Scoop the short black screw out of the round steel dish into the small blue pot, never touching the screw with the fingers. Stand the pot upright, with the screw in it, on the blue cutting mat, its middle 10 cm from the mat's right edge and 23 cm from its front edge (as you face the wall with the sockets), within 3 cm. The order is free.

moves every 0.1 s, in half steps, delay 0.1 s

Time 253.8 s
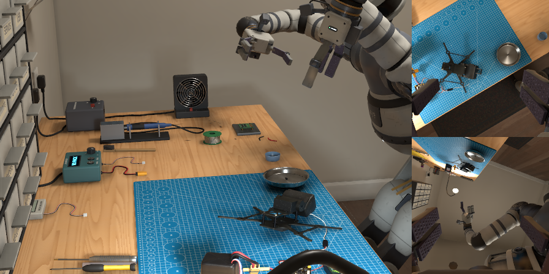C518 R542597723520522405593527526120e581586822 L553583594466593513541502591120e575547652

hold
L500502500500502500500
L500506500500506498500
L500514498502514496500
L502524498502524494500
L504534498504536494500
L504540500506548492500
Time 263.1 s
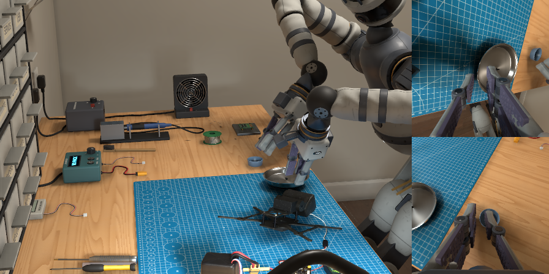C518 R532643668440572465450500586014e556559739 L548644617485586549475449582020e623595576

hold
hold
hold
R502512500 L498512506
R504522500 L497522512
R504526500 L495524514
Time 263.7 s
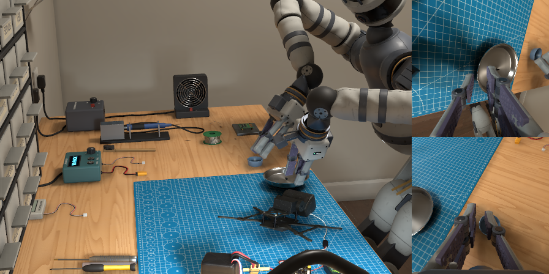C518 R531645667440572465450500586014e555561738 L548644617485586549475449582020e623595576

R502522502 L497520512
R500516502 L497516510
R500512500 L498510506
hold
L500502502
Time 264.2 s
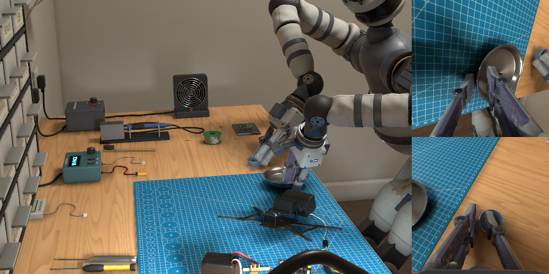C518 R531650667440572465450500586014e554564737 L547649620486586549475449582020e621595576

hold
R500500500500500500486 L500500500500500500480
hold
hold
hold
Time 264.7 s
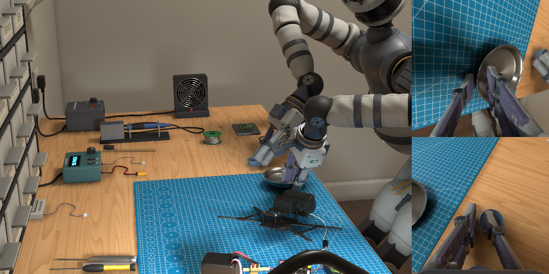C518 R531650667440572465450500586014e554564737 L547649620485586549476449582019e621595576

hold
hold
hold
hold
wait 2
R500474502496502498500 L500490502504500502500
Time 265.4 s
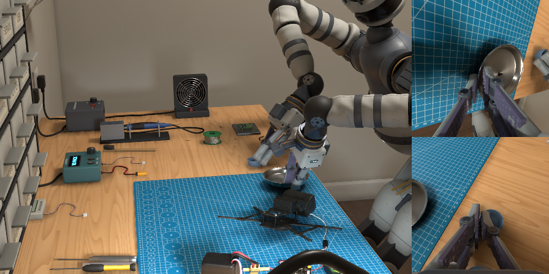C518 R531650667440572465450500586002e554564736 L547649620485586549476449582007e621595576

R498448504492506496500 L500482502508500502500
R493446510484514493500 L500474504510500503500
R489462515479522491500 L498476504510500503500
R487474517475524488500 L493478512508498502500
R489478517473524488500 L491482519506496502500
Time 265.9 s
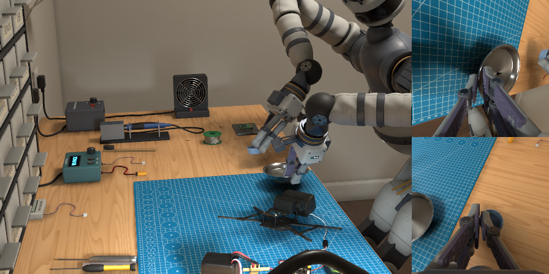C518 R530641669440571463458511590002e555560743 L547645621484583554477444579007e622595576

R489480517473526488500 L488486529506494502500
R489480517473526488500 L486490533506492502500
R487480515475526488500 L486492535504492500500
R487480515475526488500e488516537 L484492537504492500500
R489482517475524488500e490514537 L484494537502492502500
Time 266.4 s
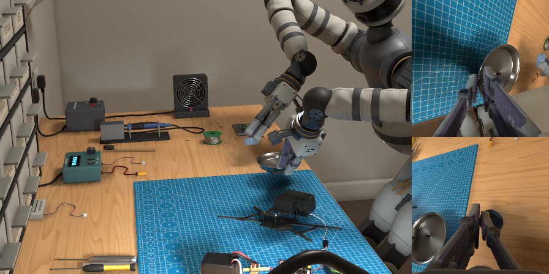C518 R527635673439569460481536591002e552561753 L544642628480581556473441576007e620593576

R489484517473524488500e492514536 L484496537502492502500e480494503
R489484515473526488500e492512532 L484496539502492500500e478492505
R489486515475526488500 L484498539502492500500
R487486513475524488500 L484496539502492502500
R487488513473524488500 L484498539502492502500
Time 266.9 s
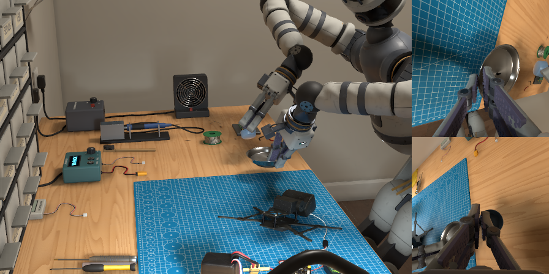C518 R524631677437566459506557582002e550565762 L539642638476580554467440573007e614590578

R487488513473526488500 L484498539502492500500
R489490513475526488500 L484496537502492500500
R489492511475524488500 L484496539502492500500
R487494511475524488500 L484496539502492500500
R487496511473524488500 L484498539500492500500
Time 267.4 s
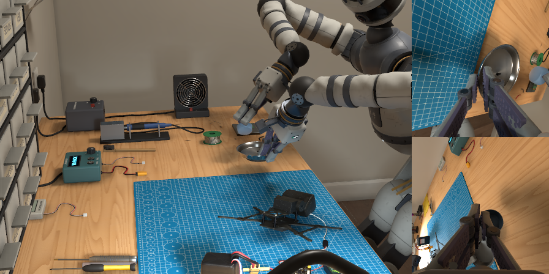C518 R521628680435563458530572562002e548569768 L535641648472580553462440571007e606586580

R487496511473526488500 L484496537500492502500
R487496509473526488500 L484496539502492502500
R487498509475526488500 L484496539502494502500
R488500507475524488500 L484496539502494500500
R488500507475524488500 L482496539502492500500
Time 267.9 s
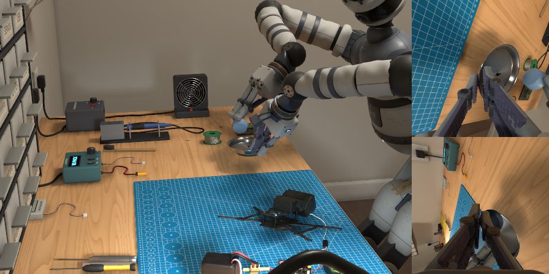C518 R518627683432560458549580535002e547574771 L530641658468580550457440568007e597580585

R488502507473524488500 L482496539502492502500
R488504507473524490500 L484496537502492502500
R488504507475526490500 L484496537502492500500
R488504507475526488500 L484496537500492500500
R488504507475524488500 L484496539500492502500e468484532
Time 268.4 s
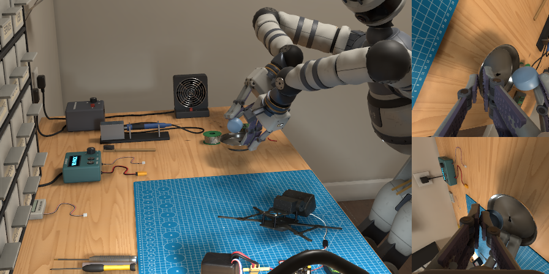C518 R514628685429558460562578503002e545580773 L525641668465580548452440564007e588574592

R488504507473524488500 L486498537502492502500
R486504507475524488500 L491498523
R488502507475524488500
R492500506484516493500
R498500502
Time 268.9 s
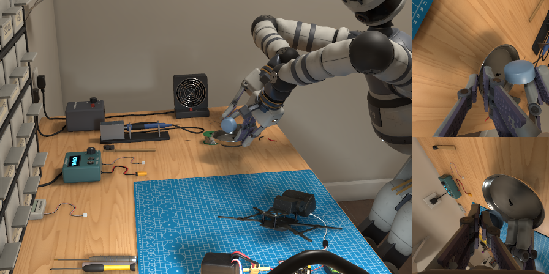C518 R511629687427557462568568472002e544586775 L522641675462580546449440562007e582571598

hold
hold
hold
R504512500504494498500 L498498500500500500500
R506524500508488494500e500514508
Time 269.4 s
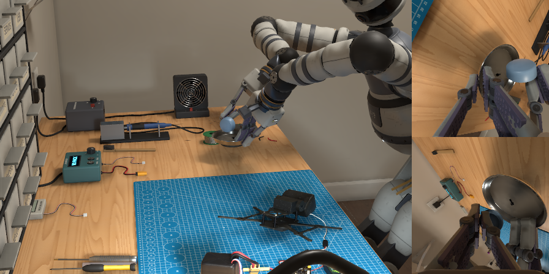C518 R511629687427557463568567469002e544586775 L522641675462580546449440562007e583571598

R504528502e499516510 L498498500e500500502
R502522502
R502512502 L498494500500500500500
R502514504
R504506508
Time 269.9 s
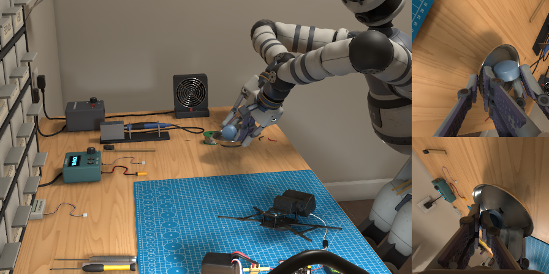C518 R512634687430560461570566475002e544589776 L522641675463581546449441562007e582571599

R507502512
R511500517 L502498500502498502500
R513500521500502500500
R513500525500504500500
R513500525 L500498500500498500500
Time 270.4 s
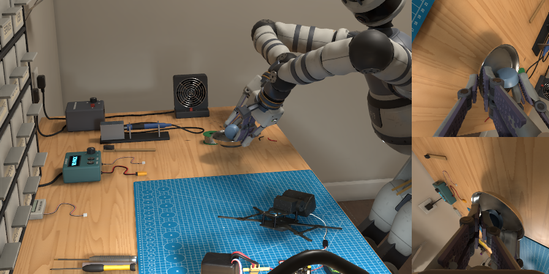C518 R514635691429560462570566474002e545590779 L522640675462580546448441562007e582570599

R513500523502504498500
R511500523 L502500500502498500500
R507500514500502500500 L502500500502498500500
hold
hold
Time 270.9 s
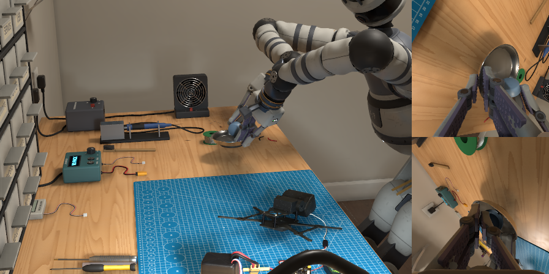C518 R516635697429560464570566472002e546589783 L522641675462581545447441561007e582570599

hold
R498500500500498500500 L500498500500500504500
R498502502500496500500 L502498500500502506500
R502502506
R505502510
R505502510
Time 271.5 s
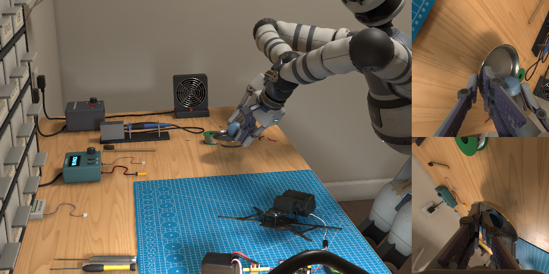C518 R516635697429560462570566473002e547590785 L522641675460580545449440562007e583570599

R504500508 L500498500502500500500
R504496504504500496500 L498496498506500498500
R502492502510500495500 L498496496512498495500
R496484496523500487500 L496494492521498489500
R493478490531500482500 L495494490529498484500
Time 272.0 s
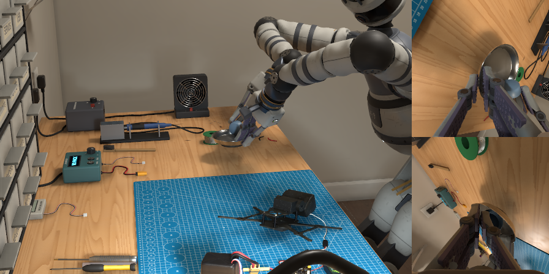C518 R517634699430562464571566475002e547588785 L522641675462579548448439560007e583571598

R489472483535500480500 L493494488535498482500
R489472481535500480500 L493496488537498480500
R487472481535500478500 L493496488537498480500
R485474479535500478500e496474424 L493496488535498480500
R481478477535500480500 L495498490535498480500
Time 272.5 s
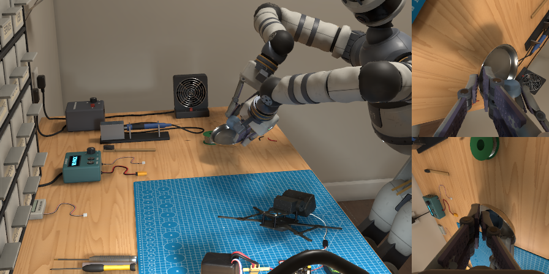C518 R514628695443581485582557493002e546575770 L521640673475568569437434541007e585586590

R479480475533500482500 L495498490537498480500
R479476475533500482500 L494492492537500480500
R483474475531500482500 L494486492533500482500
R489484481521500489500 L496488494521498489500
R494496492 L498494498508498496500
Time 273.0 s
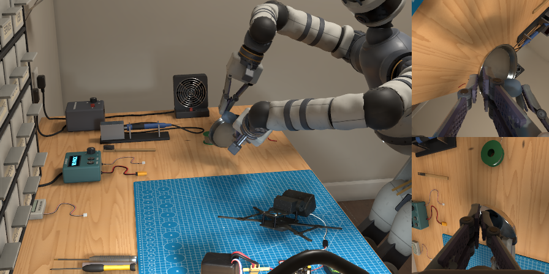C518 R509622688459590512591540509002e548572747 L520638671485547587425437521007e586599588

R496504496
R496504496
hold
L500500500502500500500
R500500500
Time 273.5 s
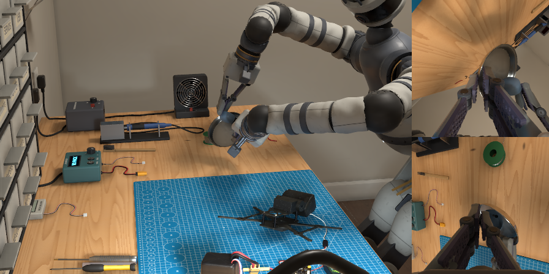C518 R508622686460590515592539510002e548572743 L519638670485545588424438519007e586600588

hold
hold
R489486485506500496500
R480472469512498495500
R481470457516488497500
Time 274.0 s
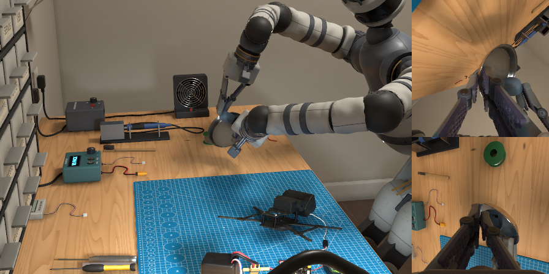C518 R508621686461591516592538510002e549572741 L519638670485544588424438518007e586600588

R486476457518476501500 L502498496
R494486466516468505500 L509500486496504506500
R500494472512464509500 L516500471491508510500
R501500476510464509500 L520502463489508511500
R501500480510464509500 L520502463489508511500
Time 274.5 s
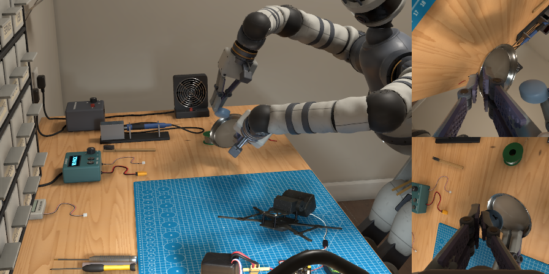C518 R505616676456588520587536534002e554572727 L521638667486547587426436522007e588599587

R501500478510464507500 L520502463489508511500
R501498478510462507500 L520502463489510511500
R503498478510462507500 L520504463489508511500
R503498478510464509500 L520502463489508511500
R503500476508464508500 L520500463489508509500
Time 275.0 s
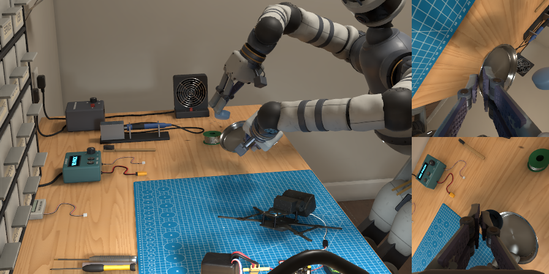C518 R505616671445583512568537563002e554571729 L526639658487555583435432535007e595597583

R501500476510464509500 L518502463489510511500
R503500478510464507500 L518502465489510511500
R503500478510464507500 L520502463489508511500
R503500476510462509500 L520502463489508511500
R501502476510462509500 L520502463489508511500
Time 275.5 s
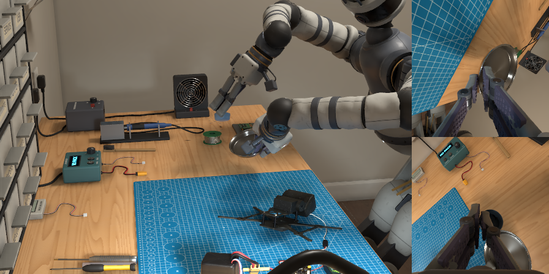C518 R506616665438578499542534584002e553570732 L531640648488562577444431546007e601596580

R503504476510464507500 L518502463489508511500
R504506474510464507500 L520502463489508509500
R506508470510464509500 L520502463489508509500
R504512470510464509500 L520502463489508511500
R506516468510464509500 L518502463489510511500
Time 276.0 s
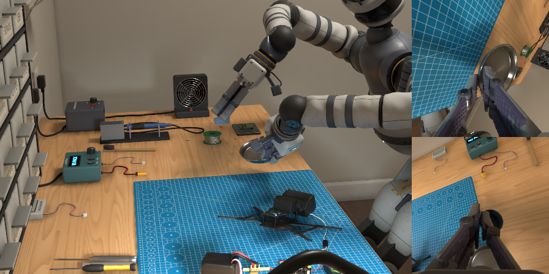C518 R507617658434574485510528595002e552570733 L537640639487569571455432557007e609596578

R504518468510464507500 L518500463489510511500
R504520466510462507500 L518500463489508511500
R506522464508462508500 L520502465489508511500
R506526462508462508500 L520502463489508509500
R506528462510464509500 L518502463489508509500
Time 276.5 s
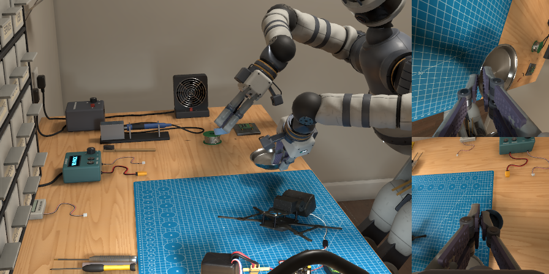C518 R508622649437571470476519595002e551573733 L542641629485575565466435568007e616597577

R506528460510464509500 L516506467491508510500
R508530460510464509500 L514510473493506510500
R506530460510464507500 L513512477494506508500
R506532460510462507500 L513512477494506506500
R506532460510462509500 L509514484496504504500
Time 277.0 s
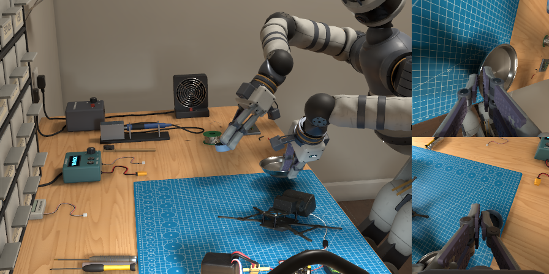C518 R510630639444570457446508584002e550578730 L546643621482579559476438575007e623598576

R506532460510464509500 L504516494
R506530460510464509500 L500518500
R506532460508464508500 L500516500
R508538462508466506500 L500512500
R506542468508470506500 L500506500
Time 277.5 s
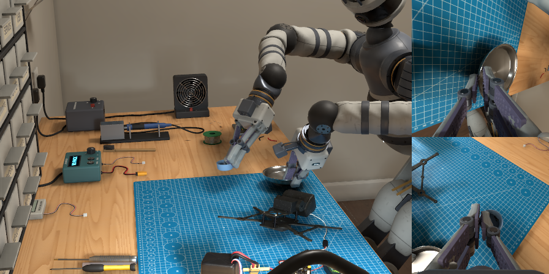C518 R512638628455571446421497562002e551586725 L547648619482580557478440577007e624599576

R505544480506480504500 L500504500
R500540492 L500504500
R500530498
R500518500500500500510 L500504500498500500513
R500508502500500500508
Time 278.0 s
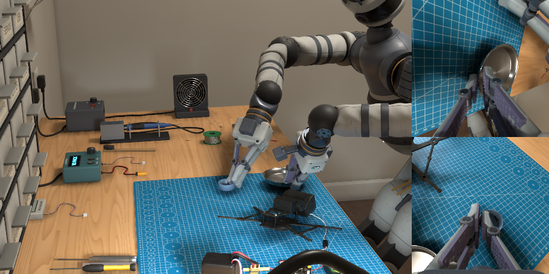C518 R513648624461572442413492549002e552594721 L547649619482580558478439577007e624599576

R500502502 L500502500500500500500
hold
hold
hold
hold
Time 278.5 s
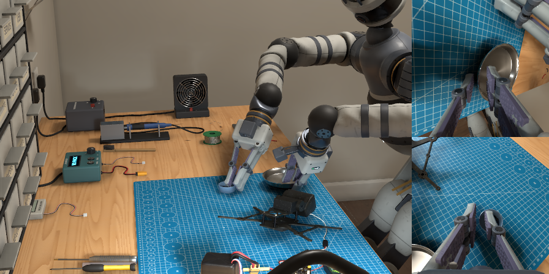C518 R513649624461572442413492549014e551594721 L547650619482580557478440577021e624599576

hold
R500476500 L505480488
R500452502 L510460475
R505434514 L512446467
R512432527500500500540 L510440465500500500540
R517430543500500500540 L508428468500500500540
R521430553500500500540 L508416470500500500540
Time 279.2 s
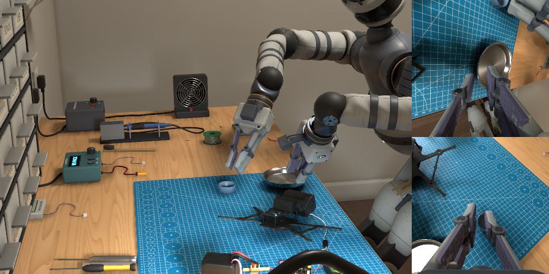C518 R514638627461572442413492549014e550587725 L549640613482580557478440577021e627599576

R523428559500500500540 L508410470500500500540
R523434559502500498540 L508414474500500498532
R514458539502500498532 L505446484
R505486514 L502480494
hold
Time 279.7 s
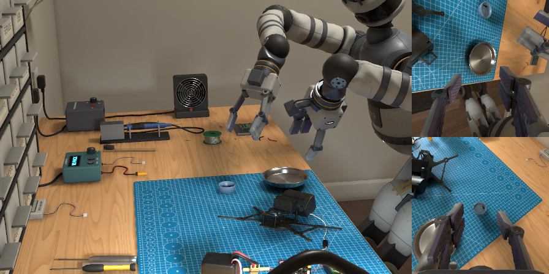C518 R519621640460572442413492549054e549573740 L551620606481580557478440577064e625596576

hold
hold
hold
R500500500
hold
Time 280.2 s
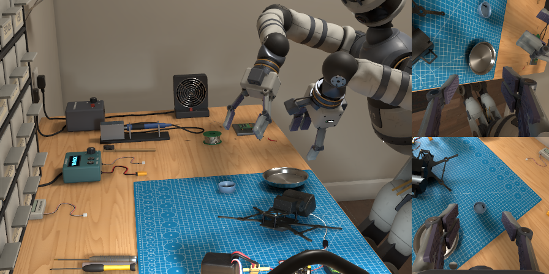C518 R519621640461572443413492549070e549573740 L551620606482580558478440577070e625596576

hold
hold
hold
hold
hold
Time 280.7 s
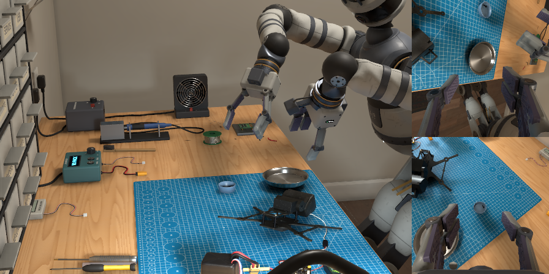C518 R519621640461572443413492549070e549573740 L551620606482580558478440577070e625596576

done
